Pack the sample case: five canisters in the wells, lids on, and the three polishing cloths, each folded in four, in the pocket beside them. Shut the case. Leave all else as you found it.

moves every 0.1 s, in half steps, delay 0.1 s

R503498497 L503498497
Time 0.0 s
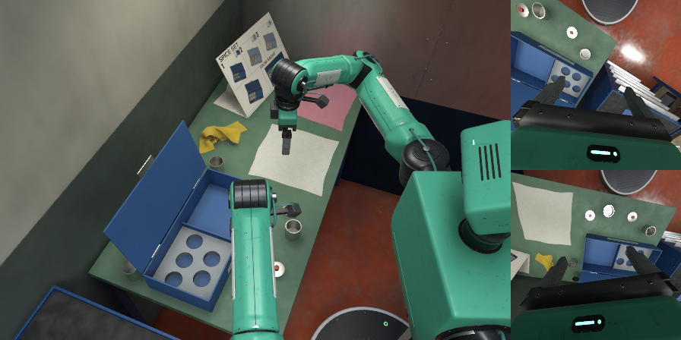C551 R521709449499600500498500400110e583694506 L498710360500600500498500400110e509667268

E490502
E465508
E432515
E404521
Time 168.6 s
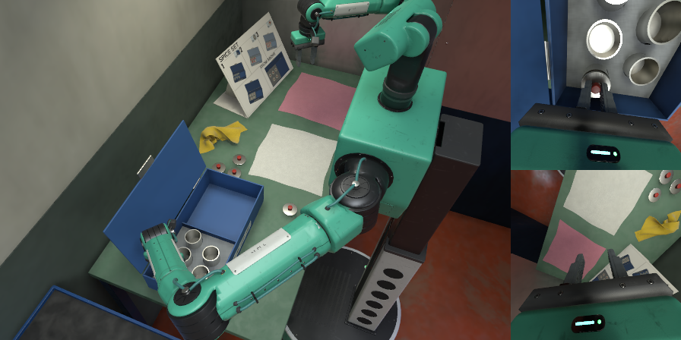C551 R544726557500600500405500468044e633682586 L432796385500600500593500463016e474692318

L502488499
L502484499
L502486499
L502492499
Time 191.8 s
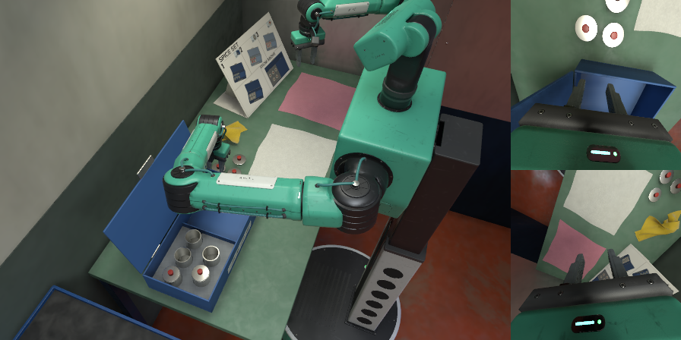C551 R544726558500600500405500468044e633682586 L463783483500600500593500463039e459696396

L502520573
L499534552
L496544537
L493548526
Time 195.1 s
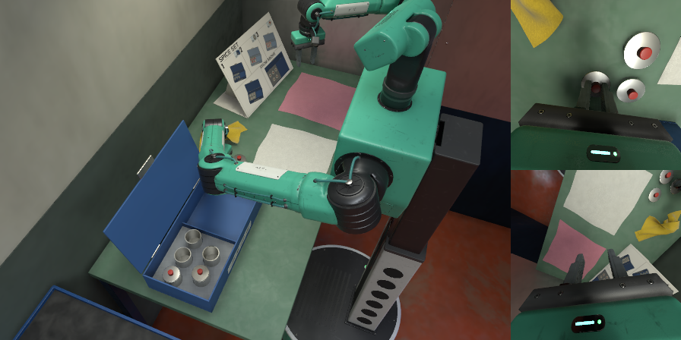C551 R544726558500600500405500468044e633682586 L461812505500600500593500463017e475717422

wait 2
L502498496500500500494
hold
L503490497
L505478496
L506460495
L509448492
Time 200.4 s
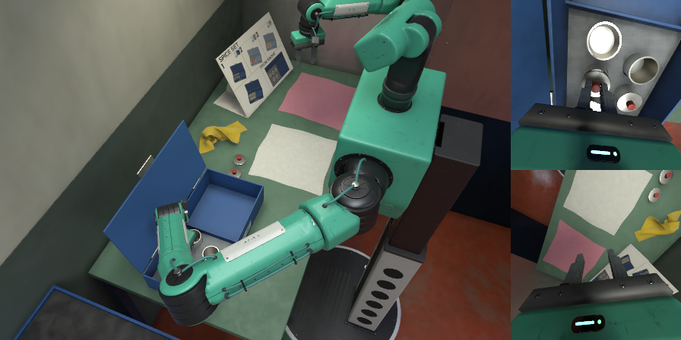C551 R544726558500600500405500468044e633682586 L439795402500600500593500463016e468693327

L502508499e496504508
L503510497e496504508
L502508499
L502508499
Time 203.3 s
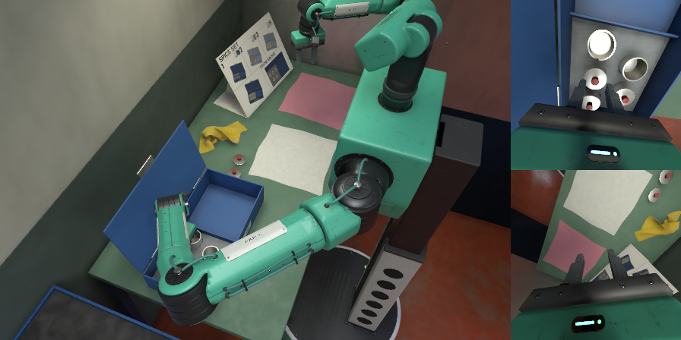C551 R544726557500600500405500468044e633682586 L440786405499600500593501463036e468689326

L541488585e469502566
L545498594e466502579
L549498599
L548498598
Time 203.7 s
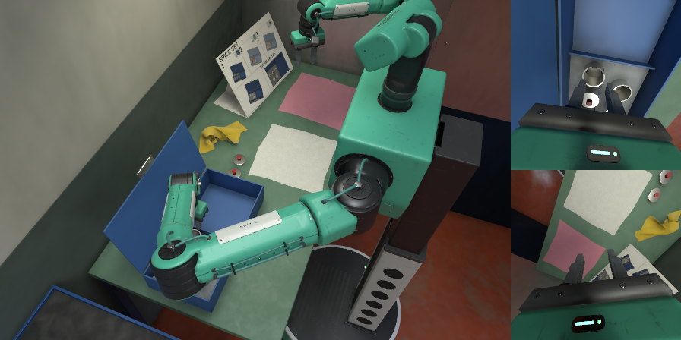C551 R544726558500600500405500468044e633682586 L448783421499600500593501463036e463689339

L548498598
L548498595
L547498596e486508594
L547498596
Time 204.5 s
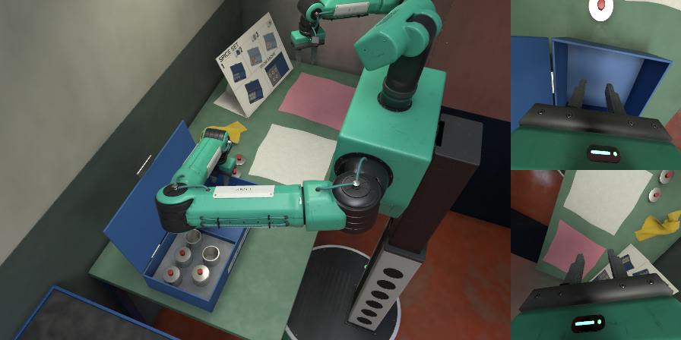C551 R544726558500600500405500468044e633682586 L469783468500600500593500463036e457694379

L545500594e518510599
L539506587
L530514576
L517530556
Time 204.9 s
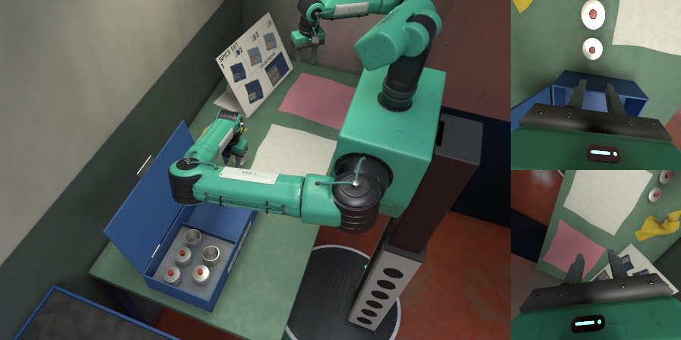C551 R544726558500600500405500468044e633682586 L478784488500600499593500463036e460697400

L505544542
L497552531
L494550525
L495538517
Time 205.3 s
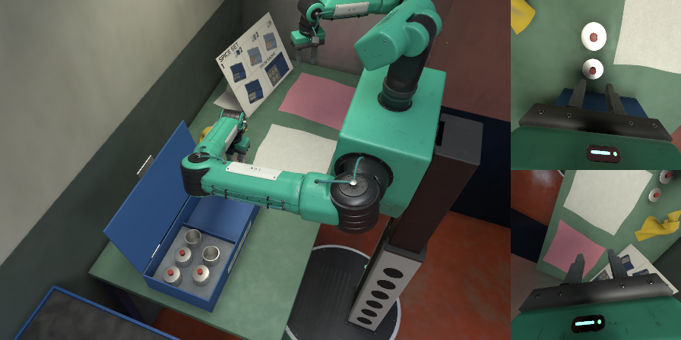C551 R544726558500600500405500468044e633682586 L479794497500600499593500463036e466704411

L499524511
hold
L502502499
hold
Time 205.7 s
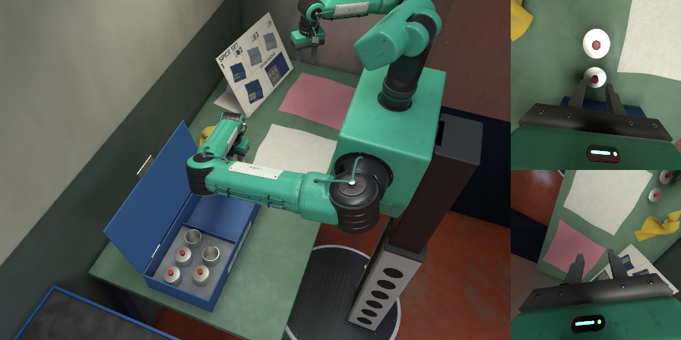C551 R544726558500600500405500468044e633682586 L478799500500600500593500463036e468708415

hold
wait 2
L500504497
L499514496
L499526493
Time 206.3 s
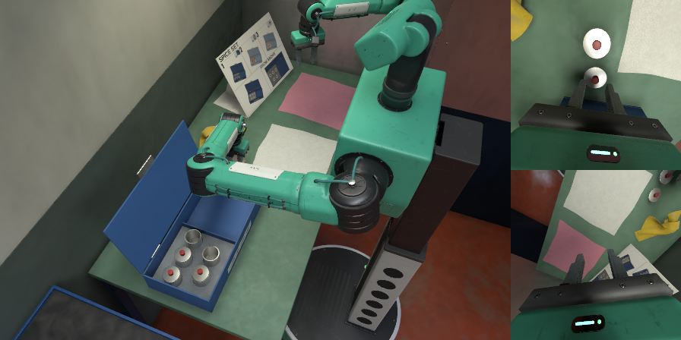C551 R544726558500600500405500468044e633682586 L478800500500600500593500463036e468709415

L499534493
L498536491
L498534491
L499526493
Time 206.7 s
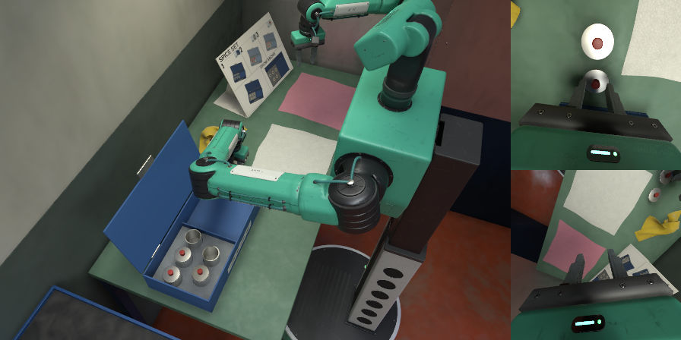C551 R544726558500600500405500468044e633682586 L477808499500600500593500463036e470713415

L499518496
L502510496
hold
hold
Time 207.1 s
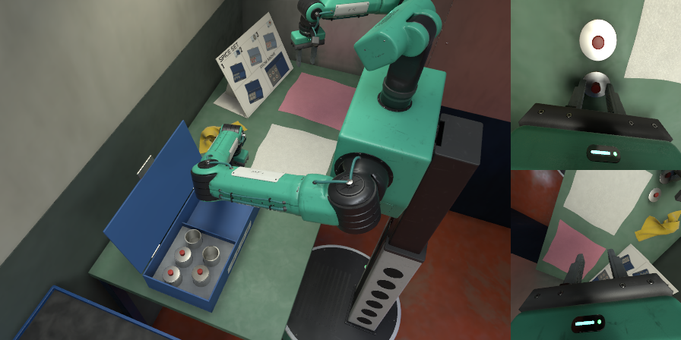C551 R544726558500600500405500468044e633682586 L477812498500600500593500463036e471716415

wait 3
L499496496
hold
L500498497
hold
hold
L502498499500500500493
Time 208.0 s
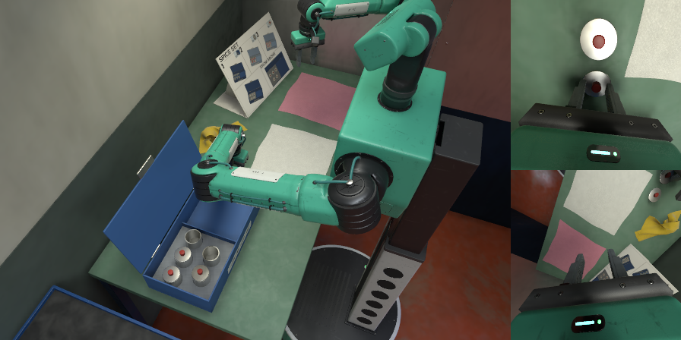C551 R544726558500600500405500468044e633682586 L477812498500600500593500463036e471716415

hold
L500498497500500500493
hold
L500498497501500502493
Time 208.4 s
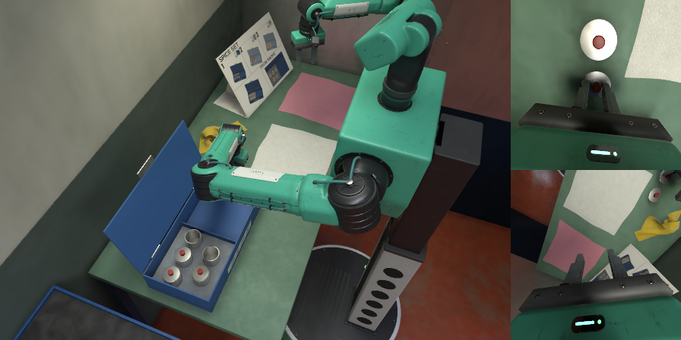C551 R544726558500600500405500468044e633682586 L477812498500600500593500463024e471716415

hold
L502498496500500500493
hold
L502498499500500500494
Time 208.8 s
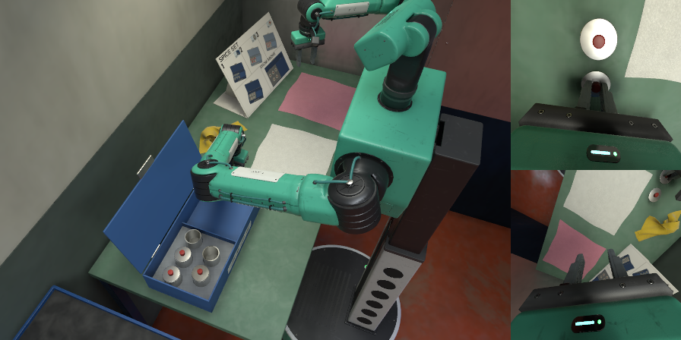C551 R544726558500600500405500468044e633682586 L477812498500600500593500463016e471716415

hold
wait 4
L502490496
L502478496
L505462496
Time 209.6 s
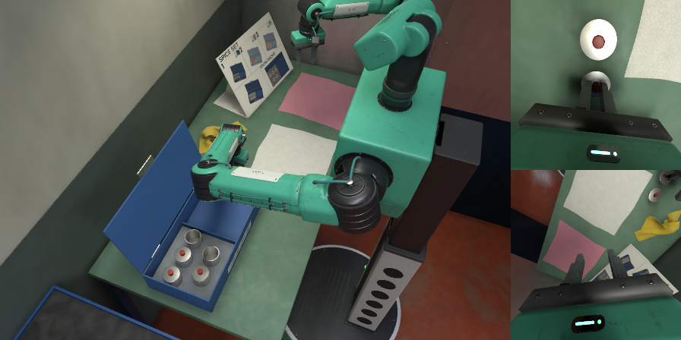C551 R544726558500600500405500468044e633682586 L477811498499600500593500463016e470715415

L506448495
L507438492
L509434485
L510432474
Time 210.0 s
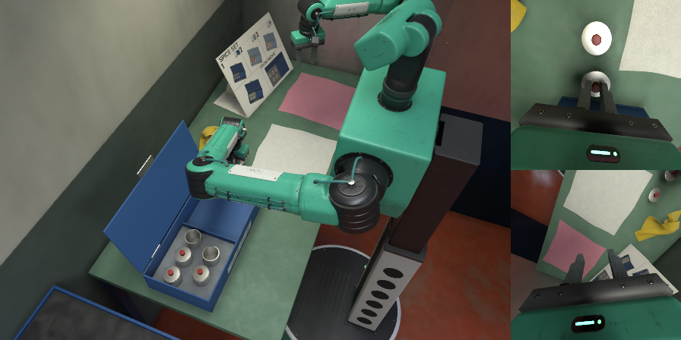C551 R544726558500600500405500468044e633682586 L478801498499600500593501463016e467709413

L511432463
L510436451
L506444441
L498462427
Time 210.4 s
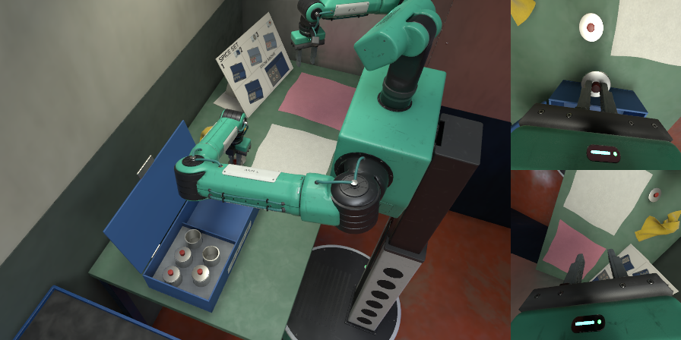C551 R544726558500600500405500468044e633682586 L480787490499600500593501463016e462700405

L491478415e479474427
L483488409e483480421
L480492405e486482416
L479496404
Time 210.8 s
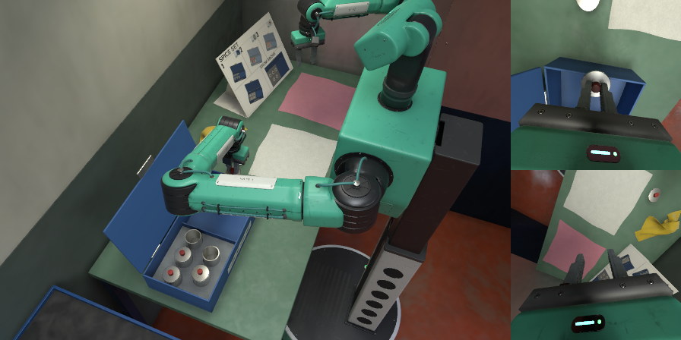C551 R544726558500600500405500468044e633682586 L478781473499600500593501463016e458694389

L479494404
L479494404
L480494405
L482496404
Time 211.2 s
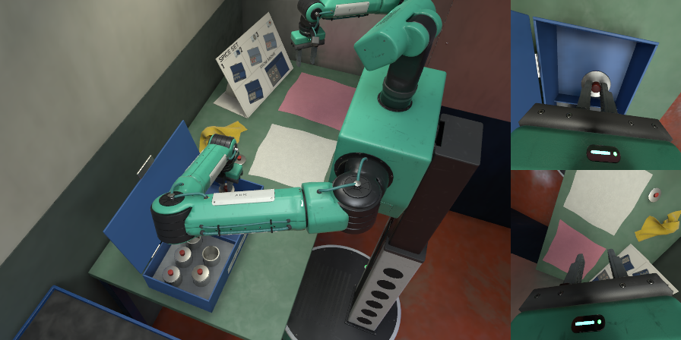C551 R544726558500600500405500468044e633682586 L474780455499600500593501463016e456691368

L480496405
L479494404e520484410
L480494405499500498500e523480414
L480494405
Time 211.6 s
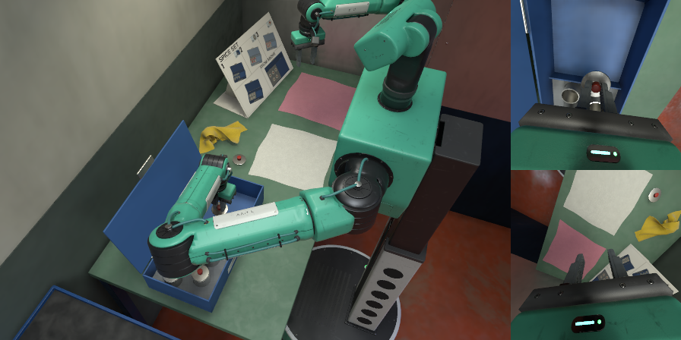C551 R544726558500600500405500468044e633682586 L468779432499600500593501463016e460688347

L479494407
L481496410
L483496419
L488496438
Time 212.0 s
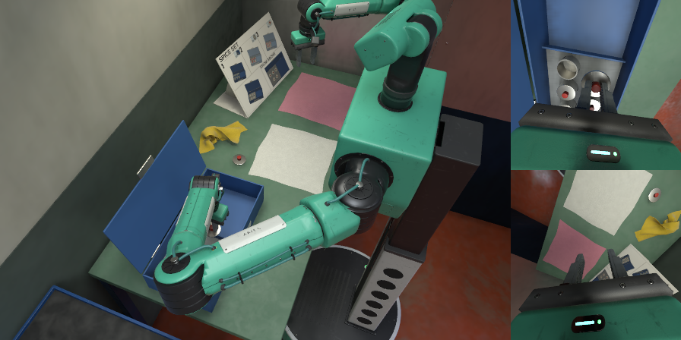C551 R544726558500600500405500468044e633682586 L464778415500600500593500463016e467686328

L491498461
L496498483500500500500
hold
hold
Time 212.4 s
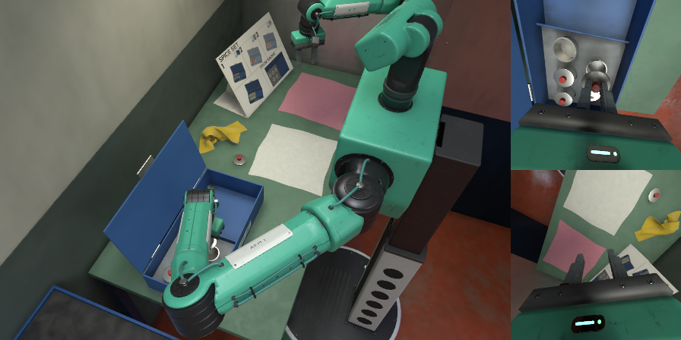C551 R544726557500600500405500468044e633682586 L462778403500600500593500463016e473685319

hold
hold
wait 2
L504500499
hold
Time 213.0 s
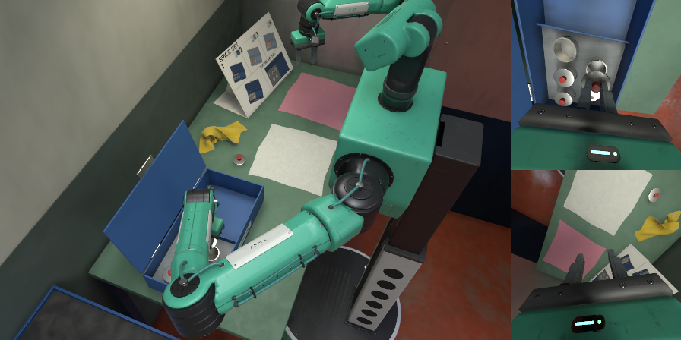C551 R544726557500600500405500468044e633682586 L462778403500600500593500463016e473685319

hold
hold
L500506497
L502516499e493502511
L502528499
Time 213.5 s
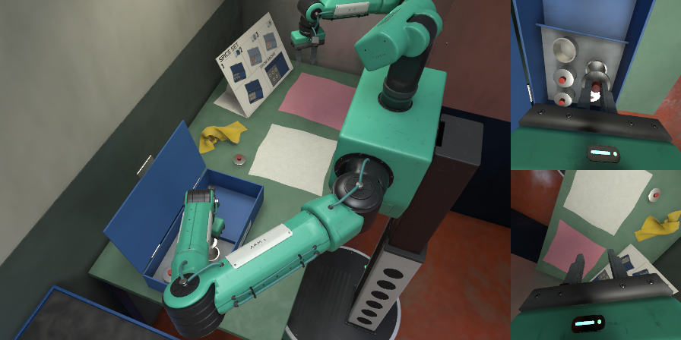C551 R544726558500600500405500468044e633682586 L462779403500600500593500463016e472685319

L500534500
L502540499
L503540497
L503536497
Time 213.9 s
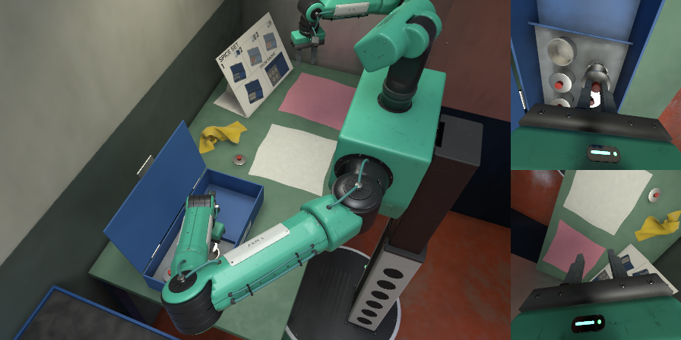C551 R544726558500600500405500468044e633682586 L462785403500600500593500463016e471688322

L502532499
L502524499
L502516499
L502510499
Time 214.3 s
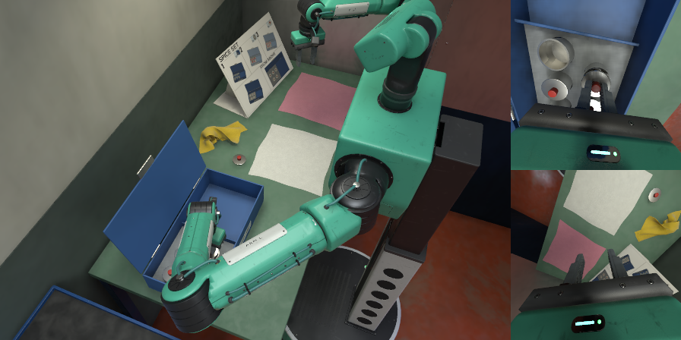C551 R544726558500600500405500468044e633682586 L462794403500600500593500463016e470692324

L502508499
L502510499
L502510499
L502508499
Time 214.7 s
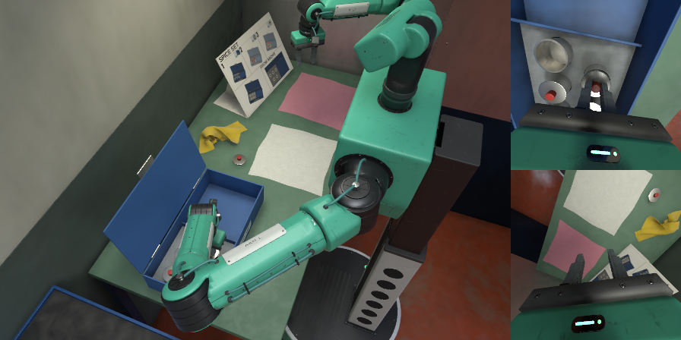C551 R544726558500600500405500468044e633682586 L462796403500600500593500463016e470693324

L502508499
L502508499
hold
L502508499
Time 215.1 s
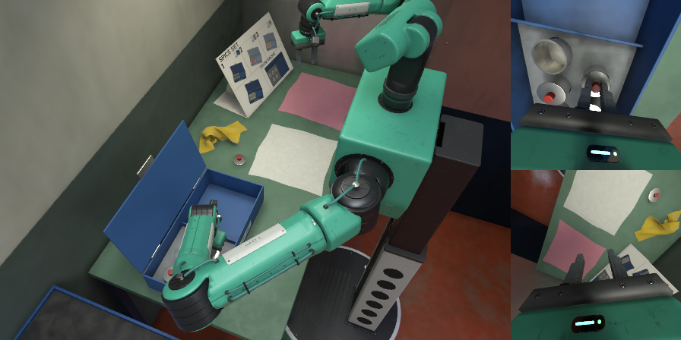C551 R544726558500600500405500468044e633682586 L462797403500600500593500463016e470694325

hold
hold
hold
L503506497500500500520
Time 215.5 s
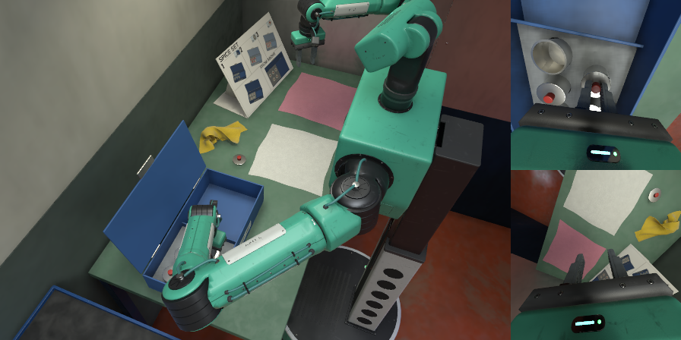C551 R544726558500600500405500468044e633682586 L462798403500600500593500463016e470694325

hold
L500504497
Le497496505
L500502497
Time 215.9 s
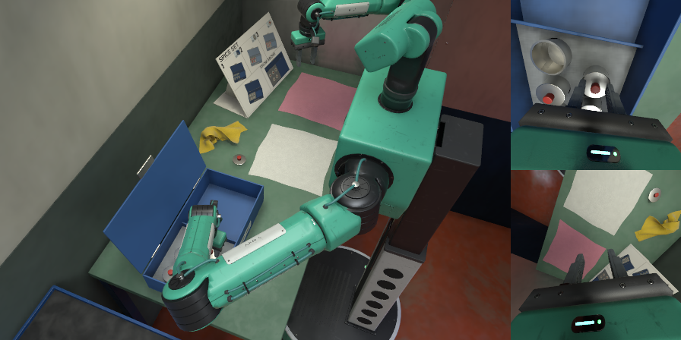C551 R544726558500600500405500468044e633682586 L462798404500600500593500463036e470694325

hold
L500500497
L500498497
hold
hold
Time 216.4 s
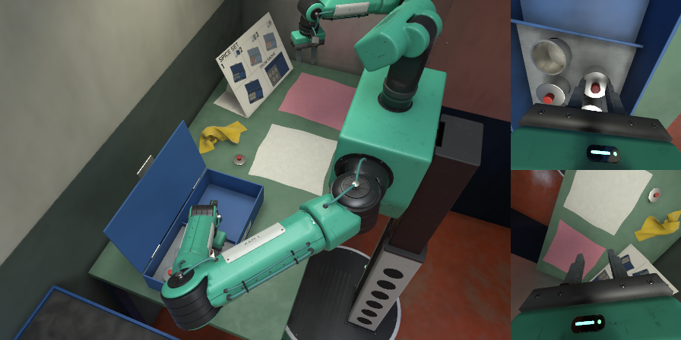C551 R544726558500600500405500468044e633682586 L462798403500600500593500463036e469693325

L502496499
hold
hold
hold
L500490497
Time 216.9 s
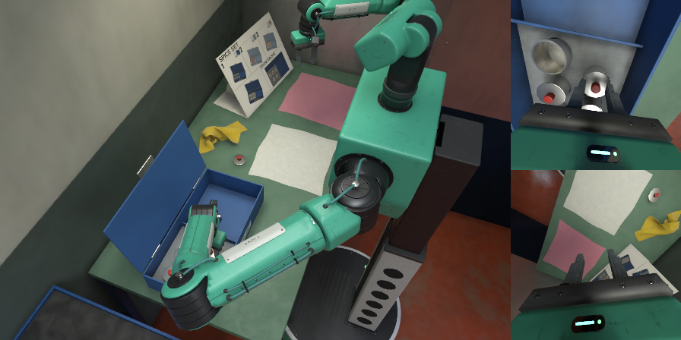C551 R544726558500600500405500468044e633682586 L462797404500600500593500463036e469693325

L500478497
L502460499
L504448502
L507448518
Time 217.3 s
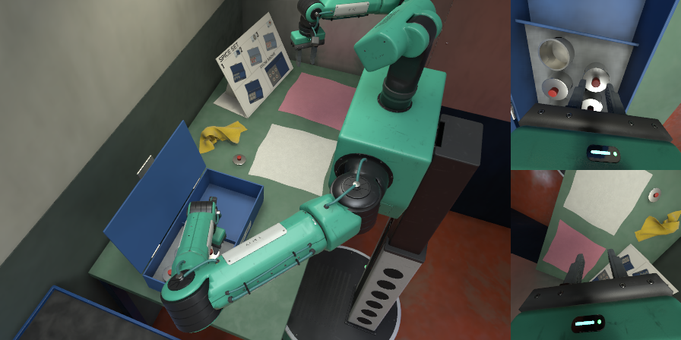C551 R544726558500600500405500468044e633682586 L462791403500600500593500463036e470691323

L510458538
L514474566e468494559
L519490590e457498586
L520496602
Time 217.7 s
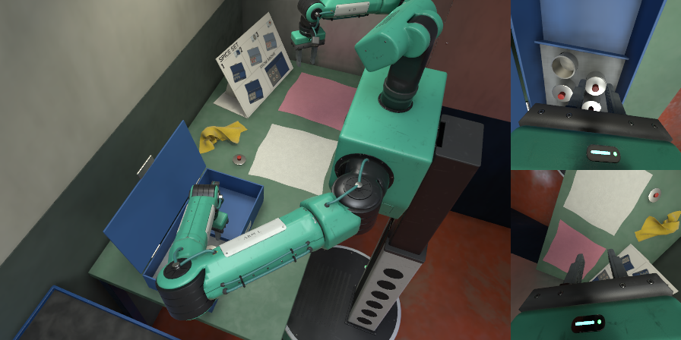C551 R544725557500600500405500468044e633682586 L464784414500600500593500463036e467688329

L523498602
L526496602
L524498604
L523498602e483514606
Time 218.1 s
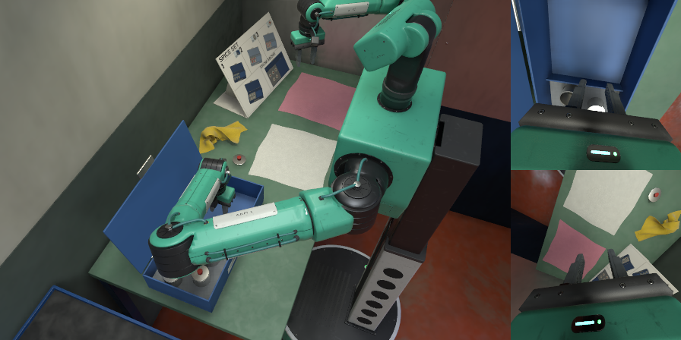C551 R544726558500600500405500468044e633682586 L469783437500600500593500463036e459691350

L523498602e488508607
L522498601
L522498601
L523498602
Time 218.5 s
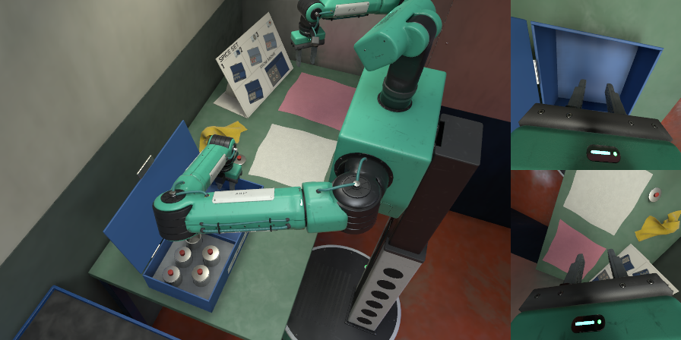C551 R544726558500600500405500468044e633682586 L474783461500600499593500463036e456693374

L523496602
L522496601
L522498601501500502500
L523498602
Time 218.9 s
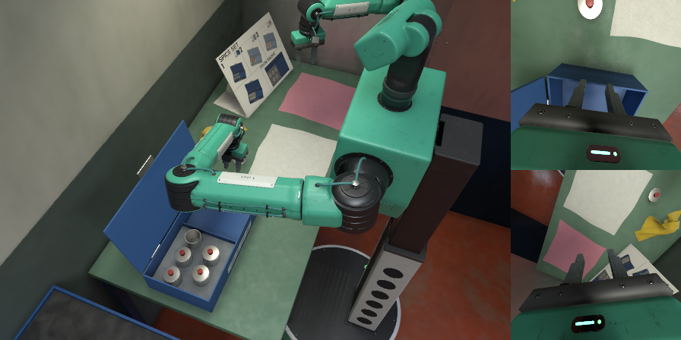C551 R544726558500600500405500468044e633682586 L478783484500600499593500463036e459697395

L521502599
L515510586
L511522571
L505536555
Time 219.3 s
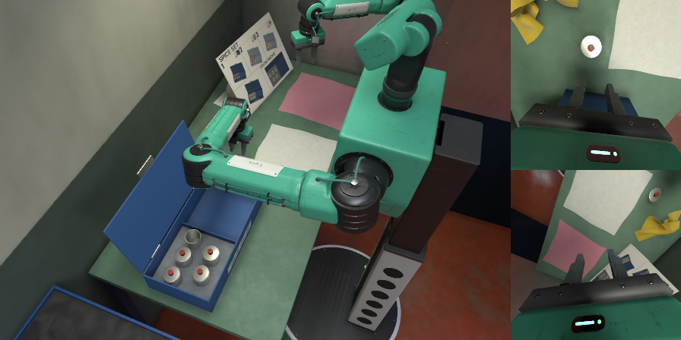C551 R544726558500600500405500468044e633682586 L482785504500600499593500463036e466701415

L502546544
L499548537
L499544531
L500532523
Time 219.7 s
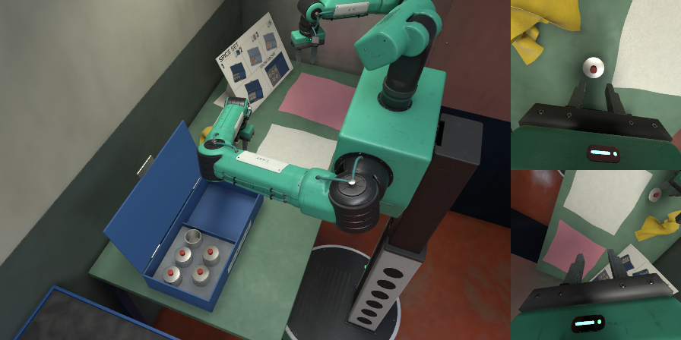C551 R544726558500600500405500468044e633682586 L482795515500600499593500463036e474708427

L500520513
L498510504
hold
hold
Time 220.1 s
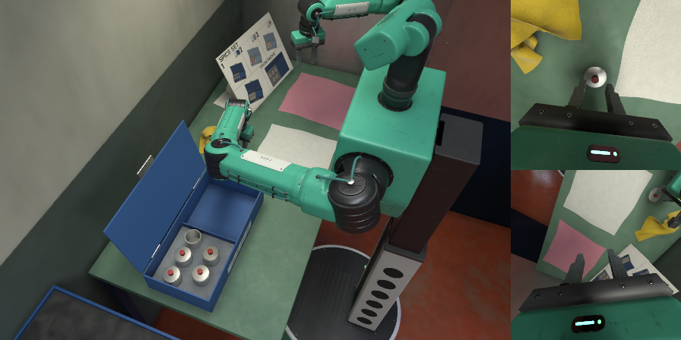C551 R544726558500600500405500468044e633682586 L482799518500600500593500463036e478712431

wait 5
L500496497
hold
hold
L502498496
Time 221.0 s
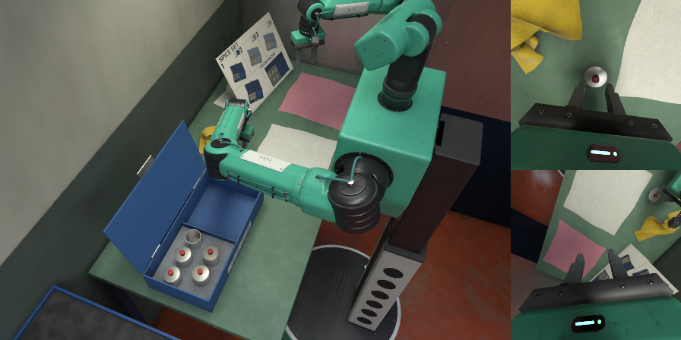C551 R544726558500600500405500468044e633682586 L482799518500600500593500463036e478711431

L502502496
L502510496
L501520494
L499530493
L499536493
